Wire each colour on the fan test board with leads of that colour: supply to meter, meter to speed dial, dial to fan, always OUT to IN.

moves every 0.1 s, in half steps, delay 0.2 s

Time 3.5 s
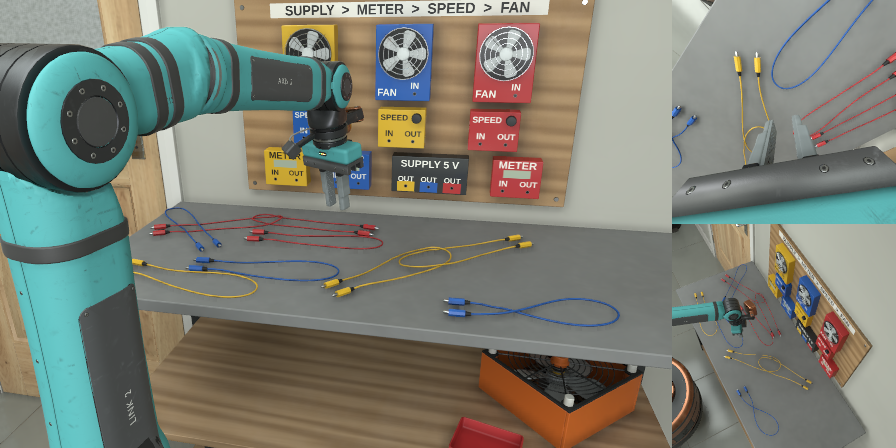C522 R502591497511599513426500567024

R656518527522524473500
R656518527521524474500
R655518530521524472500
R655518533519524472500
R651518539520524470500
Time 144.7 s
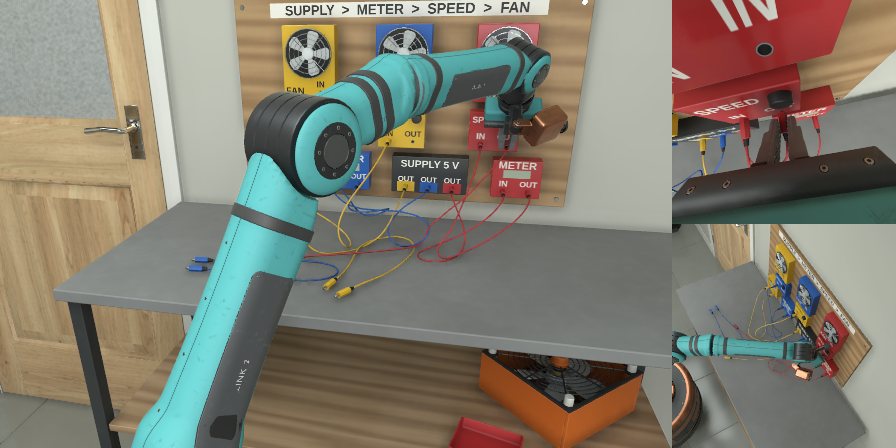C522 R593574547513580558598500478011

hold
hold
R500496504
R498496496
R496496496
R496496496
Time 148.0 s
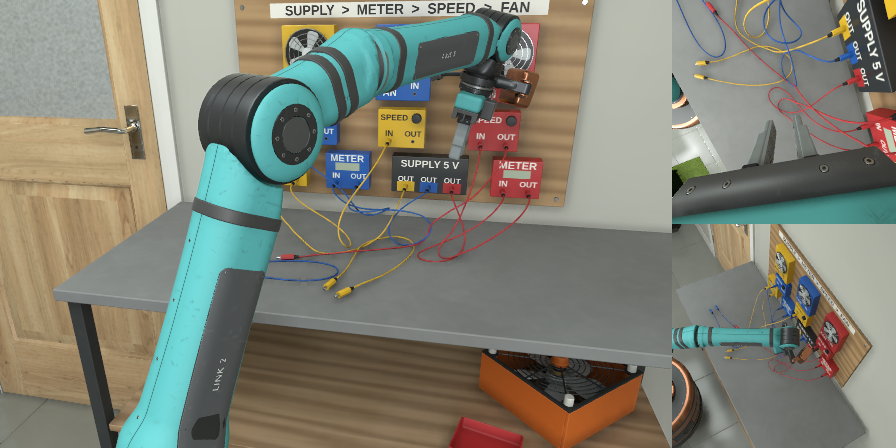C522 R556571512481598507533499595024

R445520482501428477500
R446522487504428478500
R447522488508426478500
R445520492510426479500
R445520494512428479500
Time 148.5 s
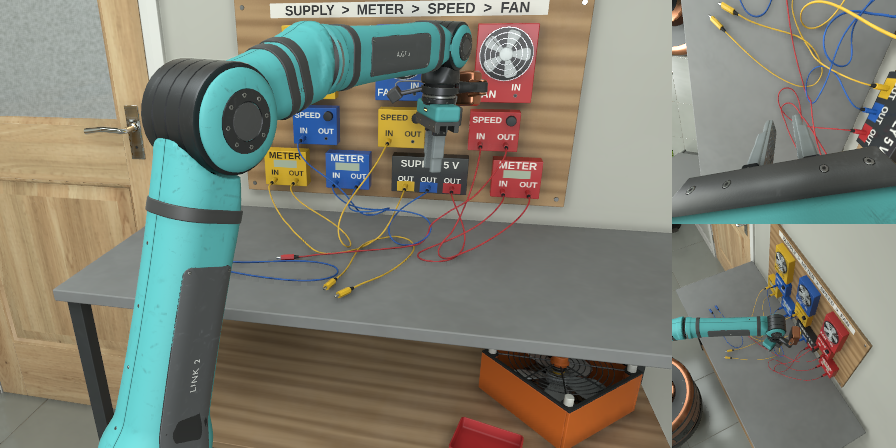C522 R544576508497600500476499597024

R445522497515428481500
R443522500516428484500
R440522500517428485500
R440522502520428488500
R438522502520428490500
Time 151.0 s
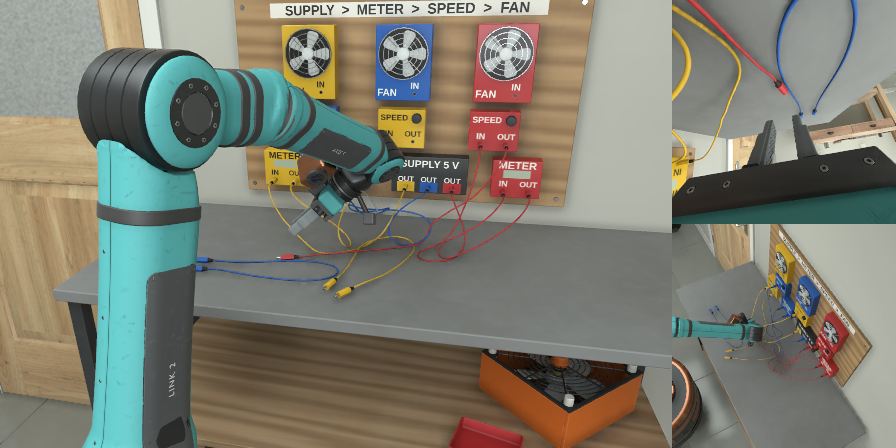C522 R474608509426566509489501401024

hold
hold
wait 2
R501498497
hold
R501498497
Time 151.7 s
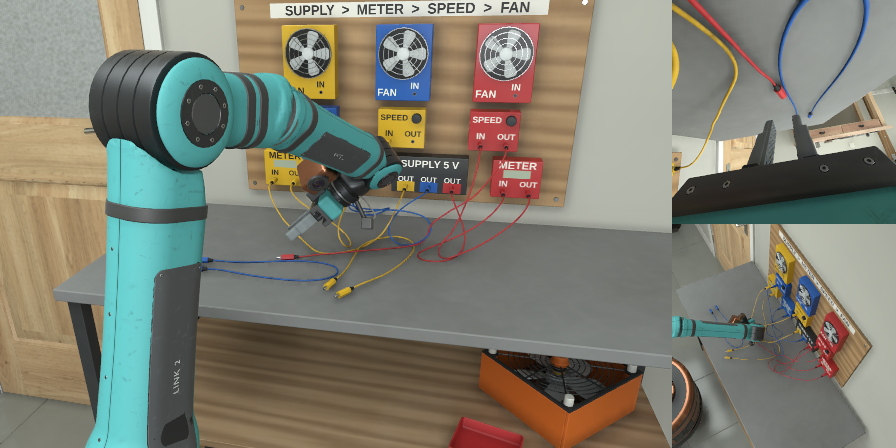C522 R473610509425566505493500400024

hold
hold
R493510498500506500500
R489524497500510500500
R484536497500518500500
R487540500500520500500
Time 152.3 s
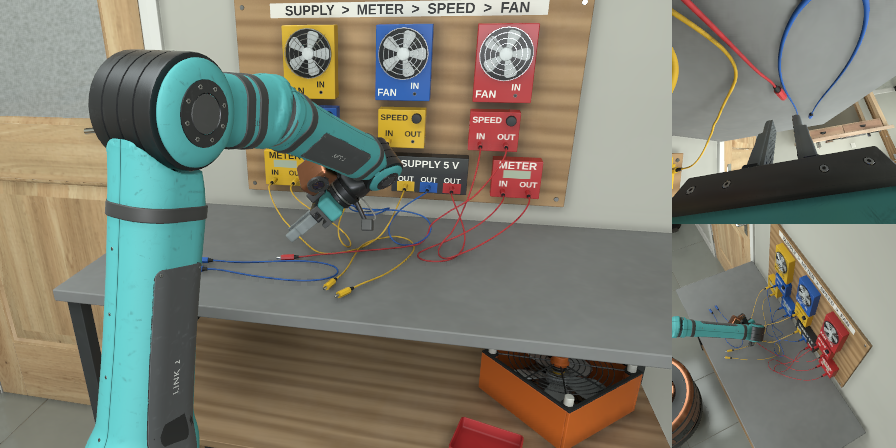C522 R473611509425566506492500400024

R491540499500516500500
R497534499
R499526498
R499516498
R499508498
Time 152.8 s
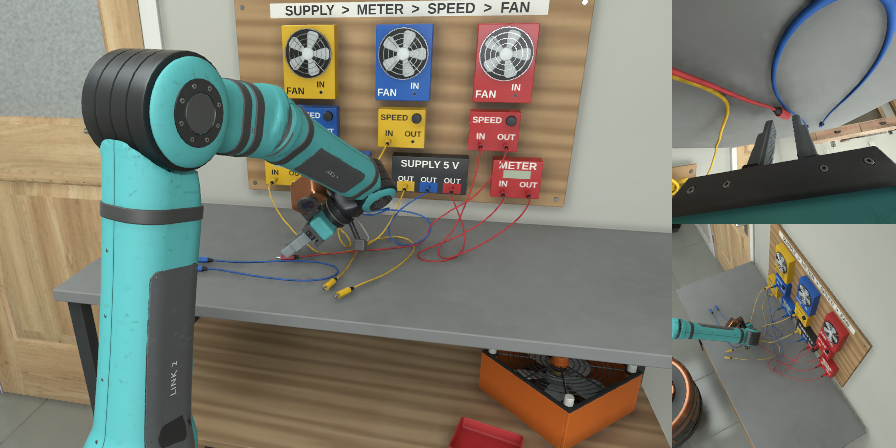C522 R471620509426565514481500402024

hold
hold
R499498498500502500476
hold
hold
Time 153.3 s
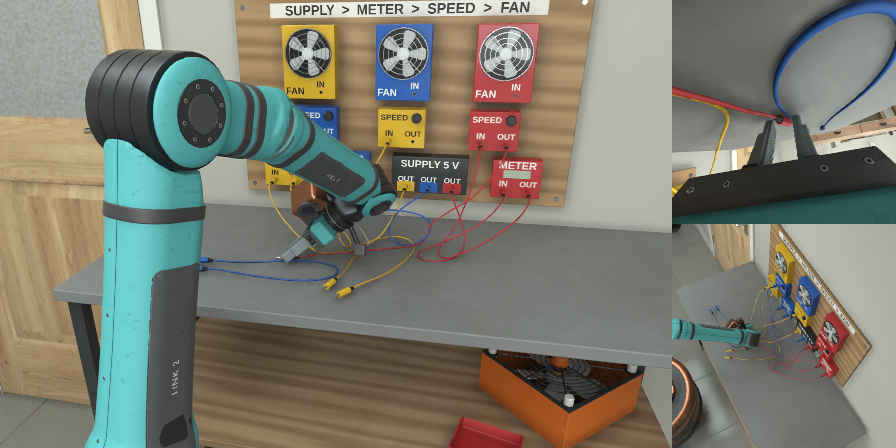C522 R471622509426565514481500402024

hold
hold
hold
R504480498
R507462497
R511440495
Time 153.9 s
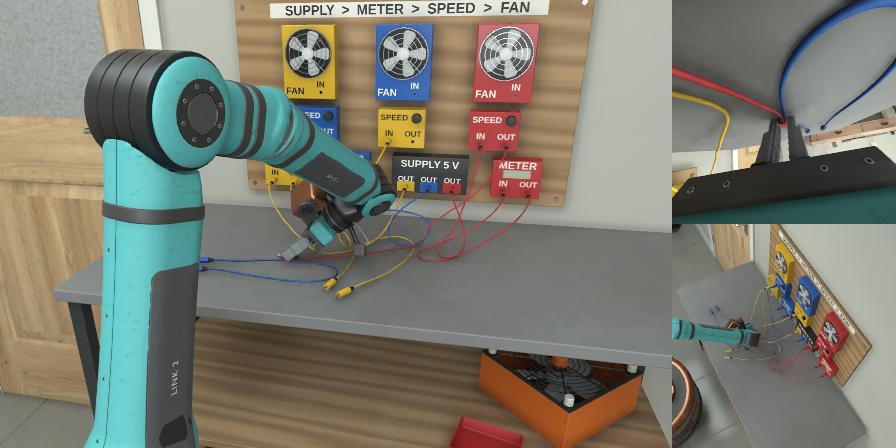C522 R471622509426565515480500402011

R511436495
R507450497
R504476498
hold
hold
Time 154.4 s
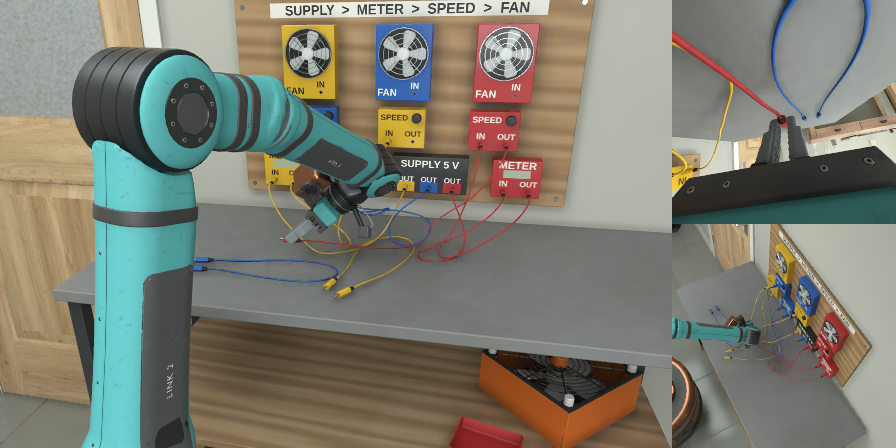C522 R473611508426566515480500402011

hold
R521480503502508499500
R544460509502520499500
R573438514500532500500
R591428518500540500500
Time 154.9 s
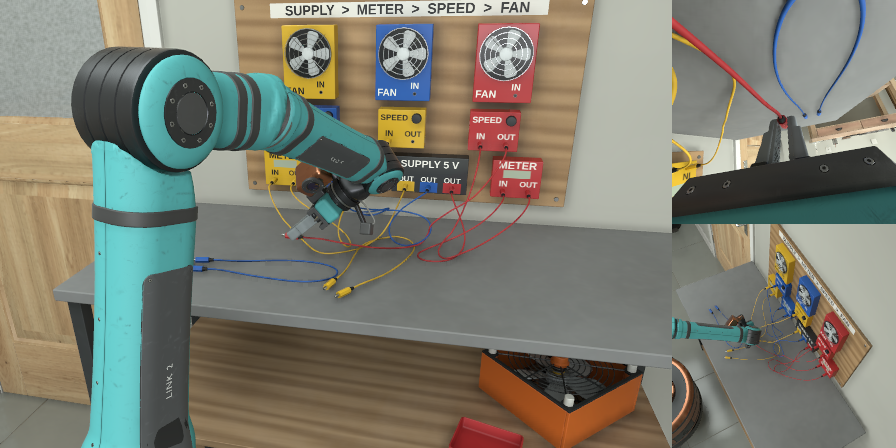C522 R475609509426565517478500403011

R605420524500546500500
R613418524501548497500
R618416524500550497500
R622418523500550497500
R624420525501552499500
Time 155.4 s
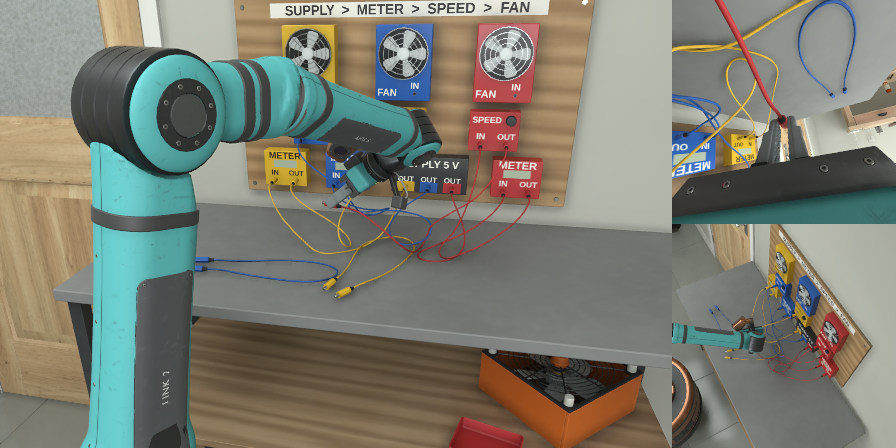C522 R498593514436566539448500415011

R627424526501552498500
R628426525501552498500
R629428523499550497500
R631430522499550497500
R632432522501550498500
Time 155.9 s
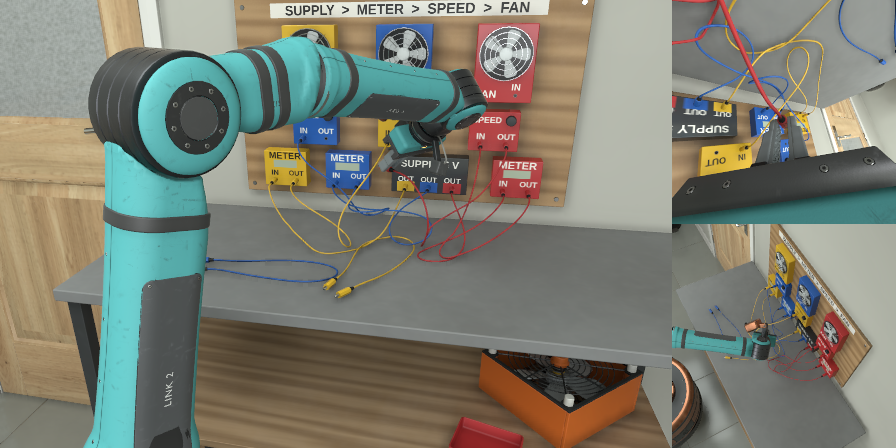C522 R526576520456567560419499442011

R633432522501550498500
R634434522500550498500
R634434524500552498500
R633434523500552498500
R633436524500550498500
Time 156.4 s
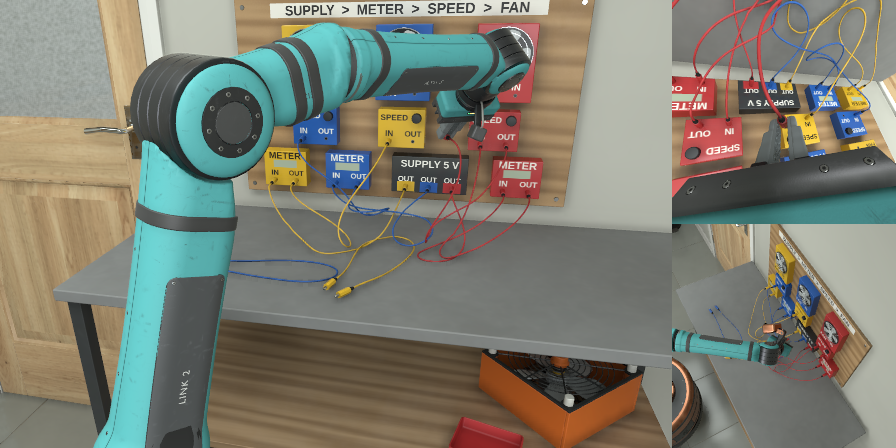C522 R557561525482568571403499477011

R633440530500548498500
R623450542500544498500
R607462555499536498500
R575480560501524497500
R546492559501514497500
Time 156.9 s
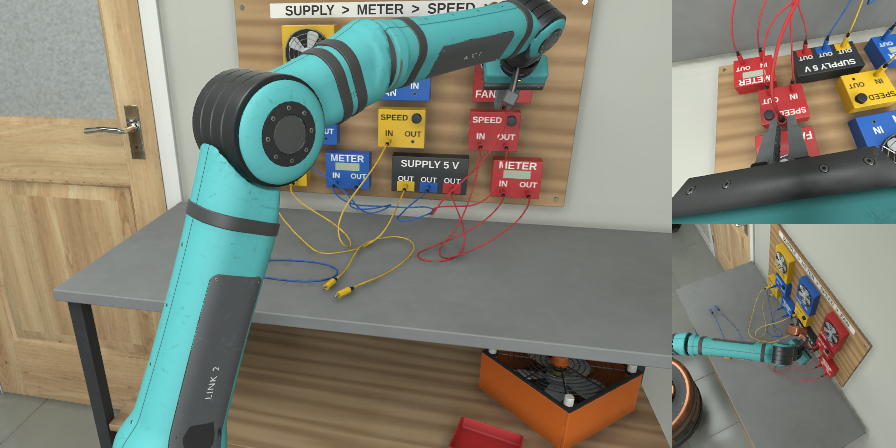C522 R587548532509569572401499513011

R518498538
R504498518
hold
hold
hold
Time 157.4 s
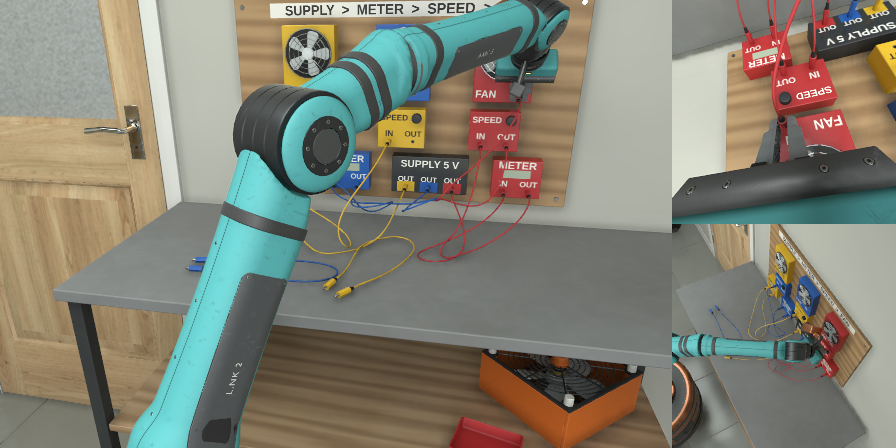C522 R595547541516568571402500522011

hold
hold
R496496500
hold
R494496501
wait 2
R497496499
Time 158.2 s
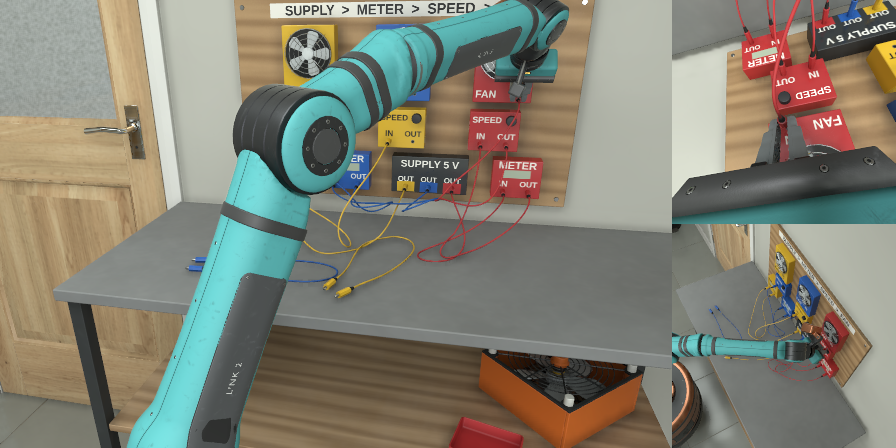C522 R595547541516568571402500522011

hold
R498496501
R497496508
R498494514
R500496513
R499496512
R499496512
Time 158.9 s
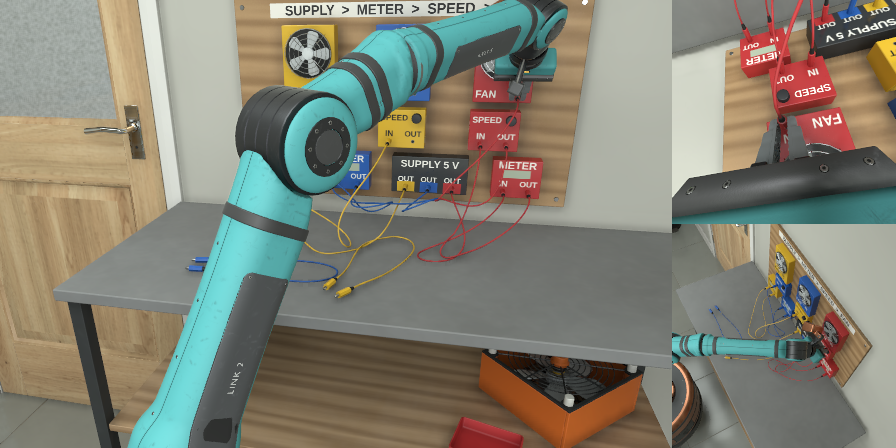C522 R595546543516568571402500522011

R501496515
R503498519
R501498520
R502496521
R504498525
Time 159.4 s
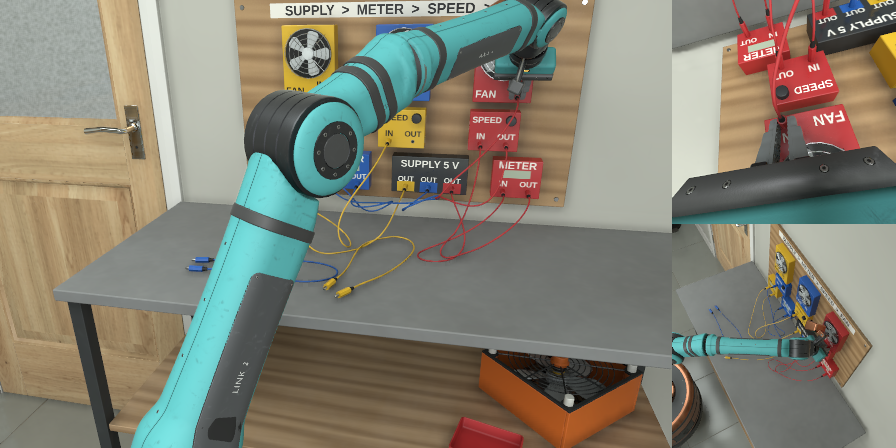C522 R596546545515569571402500522011

hold
hold
R503502514504502498500
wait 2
R502502517
R503502519
R503502519
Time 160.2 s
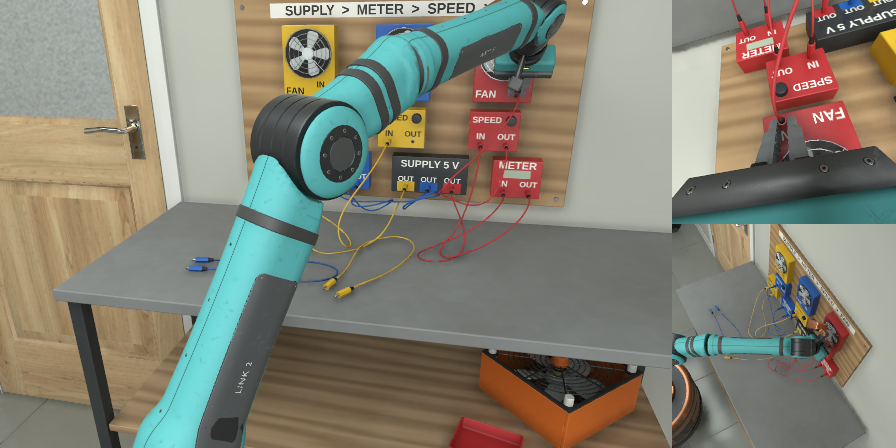C522 R596545547515570570402499522011

hold
hold
hold
R503502519
R504502521
hold
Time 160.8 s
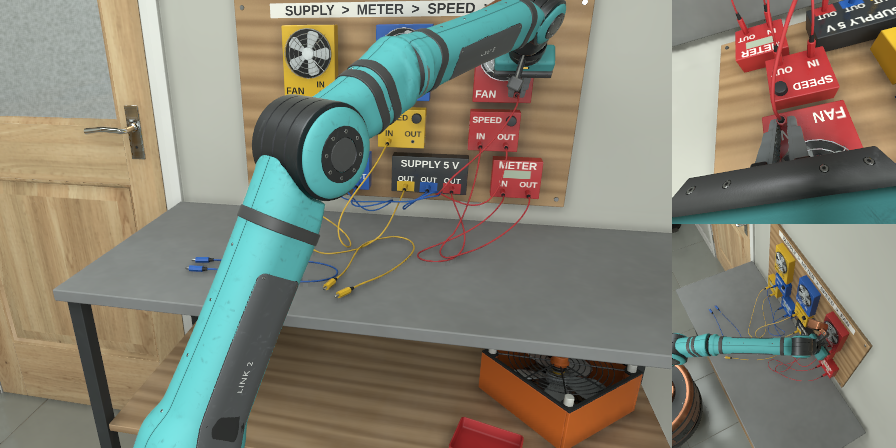C522 R596545548515570570402500522011

hold
hold
R499502507
R498502501
R497502499
hold
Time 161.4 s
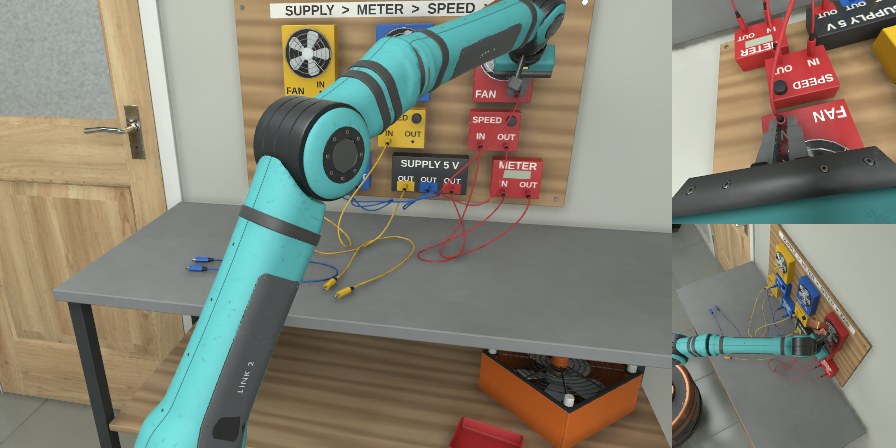C522 R596546548516569571402500522011

hold
R497502499506500499500
R497500499514500497500
R497500499521500496500
R497498499520500495500
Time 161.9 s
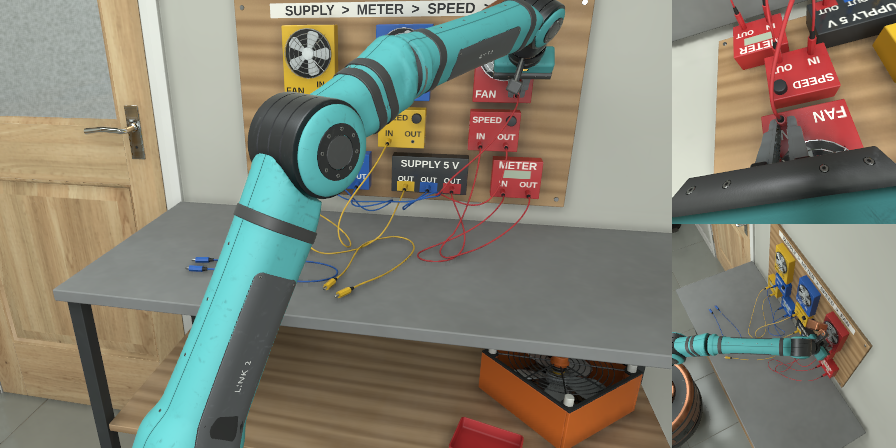C522 R596546548516566573402500522011

R499498503513500496500
R499500507
R499500512
R500500515
R500500515
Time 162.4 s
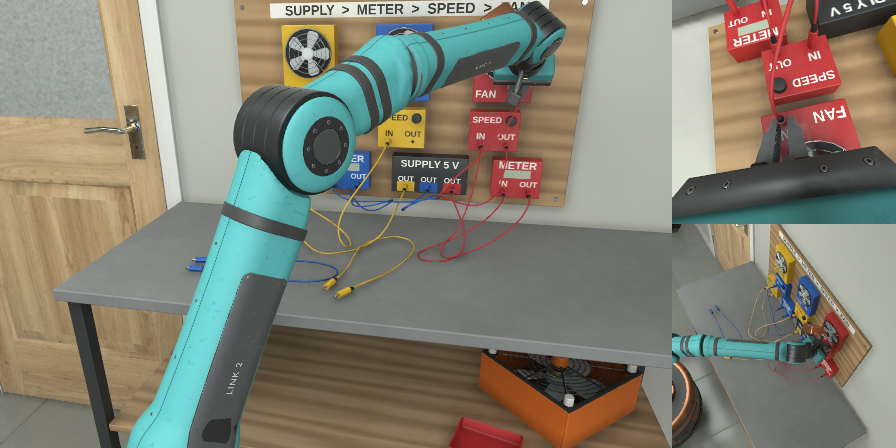C522 R596546548518557580402499522011

R500502515
hold
hold
R498502501
R496502495
hold
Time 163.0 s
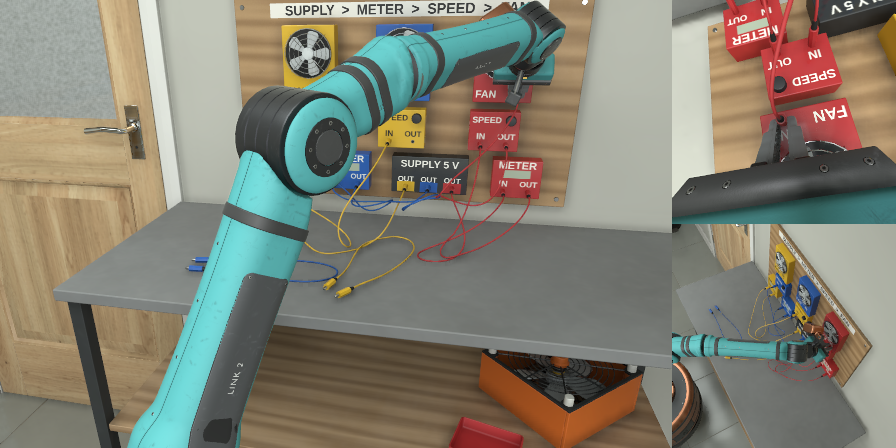C522 R597546549518557580402500522011

R496500495
hold
hold
R497496499500500500500
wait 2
R496496497
R496496497500500500513
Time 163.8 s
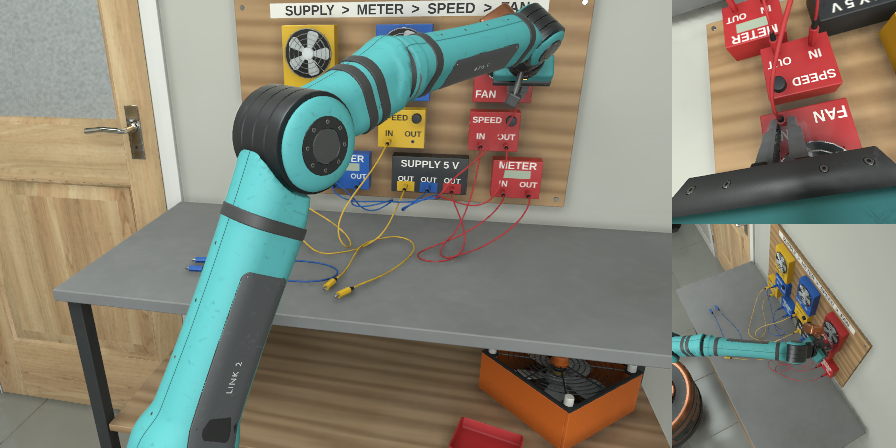C522 R596546549518556581402500522011

hold
hold
hold
R495492489497500499500
R491482467496502500500
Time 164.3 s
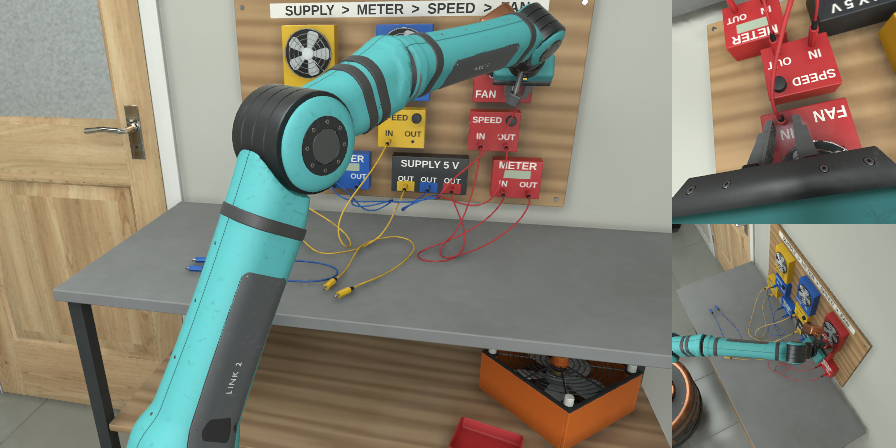C522 R596546549518556581403500522024

R483474435490504502500
R477480400480510505500
R470502379469516509500
R463528366459522512500
R452554366452526517500
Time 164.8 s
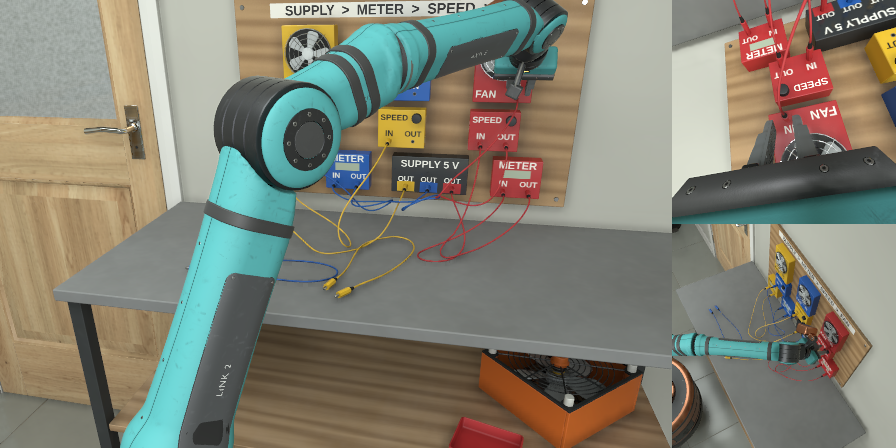C522 R594543536520563575403500526024

R441572372447528521500
R428582382446528524500
R415588394448528525500
R404588407450526526500
R395590419453524528500
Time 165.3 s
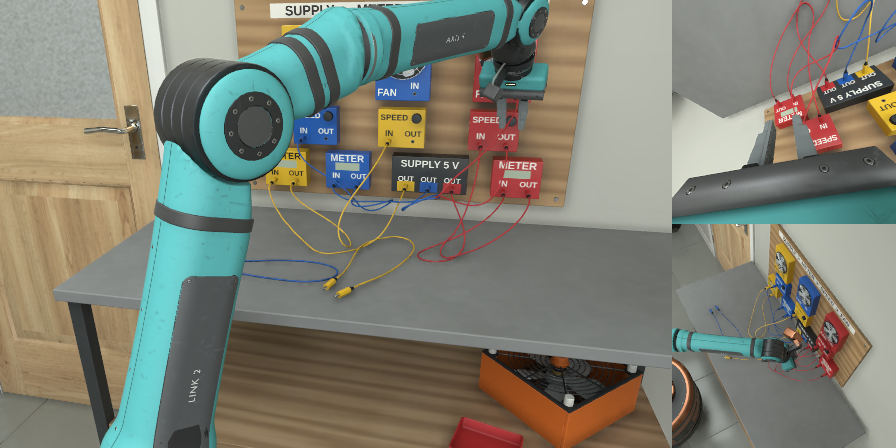C522 R582557507520588543411499545024

R389588429455524528500
R382588437458522529500
R376584442460520529500
R373582449461518533500
R372578451460518534500
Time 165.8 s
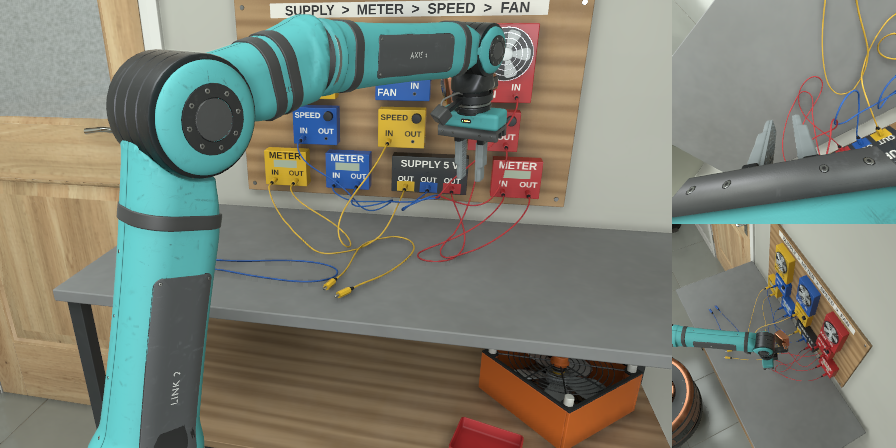C522 R558578490505600507421500561024

R368574456461516537500
R363570456460514537500
R359562459461512541500
R361558460461510542500
R370554462461506542500
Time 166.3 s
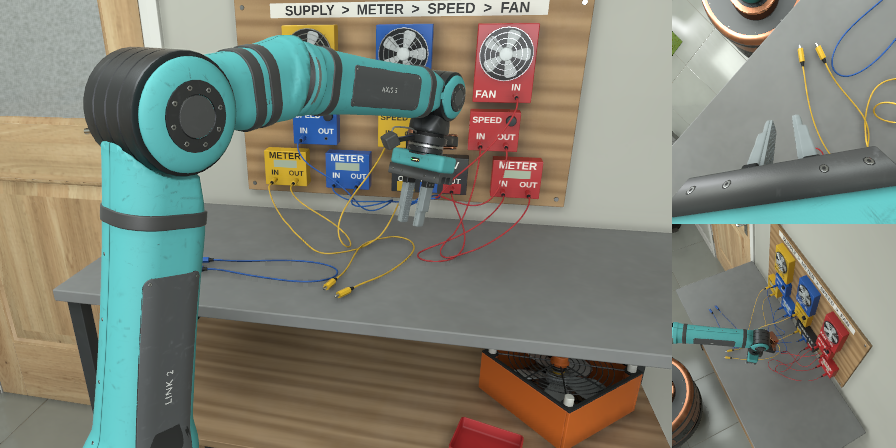C522 R528595479478595478430500571024

R388554468467504538500
R419554478476502528500
R449546487485502518500
R476528495
hold
